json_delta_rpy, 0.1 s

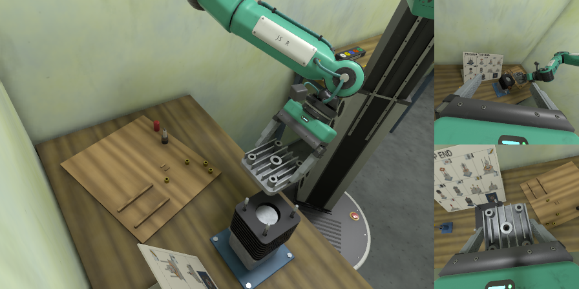R 432 -307 273, 45 -35 -82, -61 -79 0, 100. L 556 101 521, 18 -92 -34, -91 -29 29, 110. Camera 889 -359 754, -68 -12 -72, -29 95 11

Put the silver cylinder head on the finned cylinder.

{"right": {"position": {"x": 12.5, "y": 2.4, "z": -0.3}, "grip": 0.84}}
